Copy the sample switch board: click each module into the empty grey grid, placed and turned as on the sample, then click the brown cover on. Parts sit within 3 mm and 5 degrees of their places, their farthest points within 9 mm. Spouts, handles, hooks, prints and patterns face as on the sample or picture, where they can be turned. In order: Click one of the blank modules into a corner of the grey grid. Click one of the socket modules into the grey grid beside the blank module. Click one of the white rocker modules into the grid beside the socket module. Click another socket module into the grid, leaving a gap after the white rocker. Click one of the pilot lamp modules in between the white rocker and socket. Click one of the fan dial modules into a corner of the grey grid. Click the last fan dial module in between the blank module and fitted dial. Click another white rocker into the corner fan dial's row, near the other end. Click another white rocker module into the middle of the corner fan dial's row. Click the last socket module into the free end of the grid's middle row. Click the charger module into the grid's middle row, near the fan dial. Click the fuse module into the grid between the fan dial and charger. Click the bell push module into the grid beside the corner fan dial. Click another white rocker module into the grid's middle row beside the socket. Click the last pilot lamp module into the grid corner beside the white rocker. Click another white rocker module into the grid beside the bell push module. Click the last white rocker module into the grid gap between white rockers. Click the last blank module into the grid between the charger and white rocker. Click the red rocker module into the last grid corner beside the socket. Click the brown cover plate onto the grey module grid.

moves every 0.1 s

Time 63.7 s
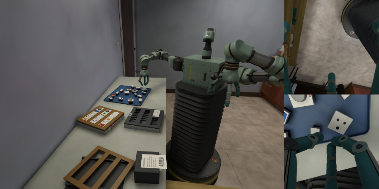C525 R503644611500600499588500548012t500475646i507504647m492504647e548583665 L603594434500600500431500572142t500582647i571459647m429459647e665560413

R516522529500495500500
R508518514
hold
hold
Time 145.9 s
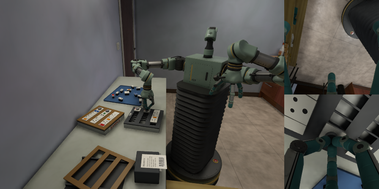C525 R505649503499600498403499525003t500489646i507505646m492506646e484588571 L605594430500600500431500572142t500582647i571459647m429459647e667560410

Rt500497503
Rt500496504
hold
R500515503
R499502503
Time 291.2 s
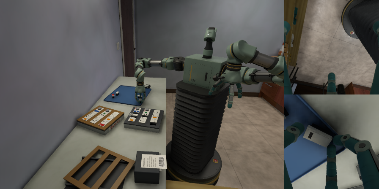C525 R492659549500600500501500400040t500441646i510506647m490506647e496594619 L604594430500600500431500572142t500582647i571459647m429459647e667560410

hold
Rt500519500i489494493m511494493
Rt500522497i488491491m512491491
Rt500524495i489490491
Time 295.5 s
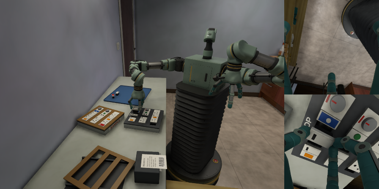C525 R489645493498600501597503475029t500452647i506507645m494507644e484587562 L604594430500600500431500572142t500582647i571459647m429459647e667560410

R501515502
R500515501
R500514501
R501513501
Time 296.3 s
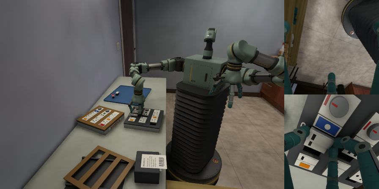C525 R489653493498600503597503475029t500452647i506507644m494507644e484591562 L605594430500600500431500572142t500582647i571459647m429459647e667560410

R501503501
R501498501
hold
R501498502
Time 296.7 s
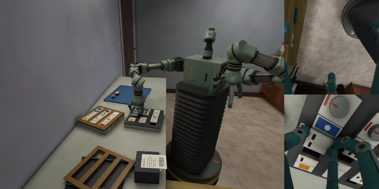C525 R489654493498600503597503475029t500452647i506507644m494507644e484592561 L604594430500600500431500572142t500582647i571459647m429459647e667560410

hold
hold
R501498501t500483499i506503500m494504500
Rt500478498
Rt500478497i506504499m494504499
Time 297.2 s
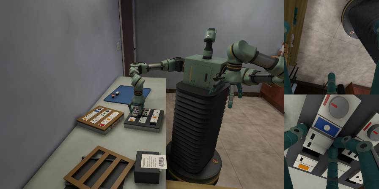C525 R489653493498600503597502476040t500440647i509508644m491508644e484591562 L604594430500600500431500572142t500582647i571459647m429459647e667560410

Rt500492499i504502501m496502501
Rt500506501i501499502m499499502
Rt500511502i499497502m501497502
Rt500509501i499497502m501497502
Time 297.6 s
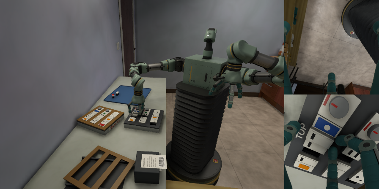C525 R489653493498600503597502475047t500437646i512509645m488509645e484591562 L604594430500600500431500572142t500582647i571459647m429459647e667560410

Rt500505500
hold
Ri500498500
hold
Ri500497500
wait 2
R501495501
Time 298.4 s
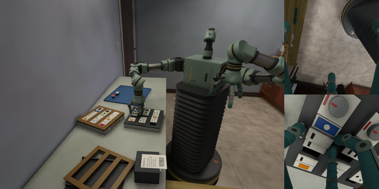C525 R489653493498600503597502475041t500442646i512507647m488508646e484591562 L605594430500600500431500572142t500582647i571459647m429459647e667560410

R502491501
R501487501
R499486502i500500499
R493488503498500499500
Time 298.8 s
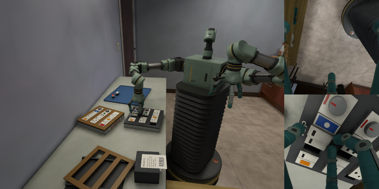C525 R489650493498600503597502475041t500442646i512505646m488507646e484590562 L604594430500600500431500572142t500582647i571459647m429459647e667560410

R488492504497501498500i500502500
R489496504
hold
hold
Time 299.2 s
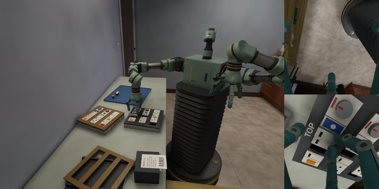C525 R486649494500600500597500475041t500442646i512507646m488507646e484589564 L604594430500600500431500572142t500582647i571459647m429459647e667560410

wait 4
R500499502
hold
hold
Rt500520500i495497500m505497500
Rt500518501
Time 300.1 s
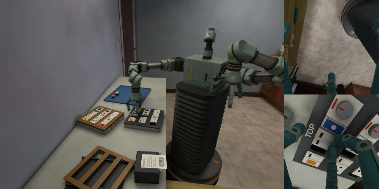C525 R485649494500600500597500475037t500446647i511506647m489507647e484589564 L604594430500600500431500572142t500582647i571459647m429459647e667560410

Rt500517501m504497500
Rt500515500
Rt500515499
Rt500512499
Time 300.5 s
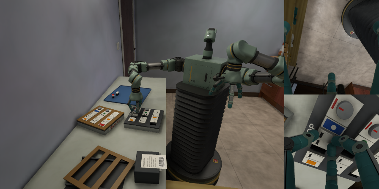C525 R485649494500600500597500475016t500469647i507504647m492504647e484589564 L604594430500600500431500572142t500582647i571459647m429459647e667560410

hold
hold
hold
R500503502
R500507502
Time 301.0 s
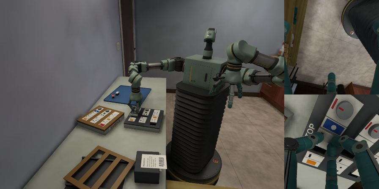C525 R485649494500600500597500475012t500476647i507504647m492504647e484589564 L604594430500600500431500572142t500582647i571459647m429459647e667560410

R500511502
R501513502
R501518502
R501523502500499500500m501499500
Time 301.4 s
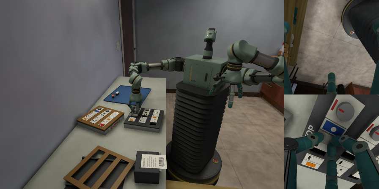C525 R485651494499600500597500474012t500475646i508503646m493504646e484591565 L605594430500600500431500572142t500582647i571459647m429459647e667560410

R501524502t500501500i498501500
Ri497502501
Rt500502501i497504502m500501502
Ri496504502
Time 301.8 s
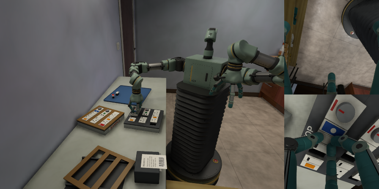C525 R486652494499600499597501475011t500475647i507503646m493503646e484592565 L605594430500600500431500572142t500582647i571459647m429459647e666560410

hold
hold
R500507502
R499493504
R496480513501496499500
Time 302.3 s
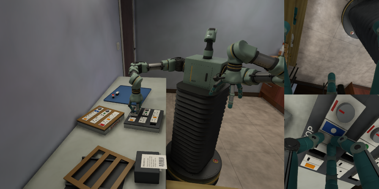C525 R485651494500600500597500475010t500477647i506504648m493504648e484591564 L604594430500600500430500572142t500582647i571459647m429459647e666560410

R491468524500491500500t500499499i501502499m500501499
R486468539500484500500
R482477551500480500500t500498500i501498499
R479490557500477500500
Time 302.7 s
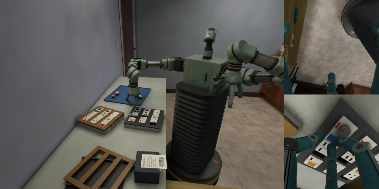C525 R480643506500600500600500492012t500476647i507505647m492504647e483585574 L605594430500600500431500572142t500582647i571459647m429459647e667560410

R476496559500476500500m501500500
R475499559500475500500
R475499559500475500500
R476499560500475500500
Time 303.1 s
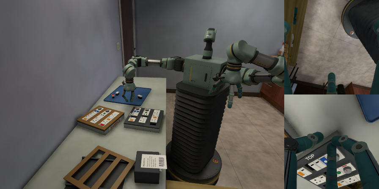C525 R472643524500600500598500519012t500475647i507504647m493504647e485583592 L604594430500600500431500572142t500582647i571459647m429459647e667560410

R477498560500475500500
R477498560500475500500
R476499559500475500500
R476499559501475500500
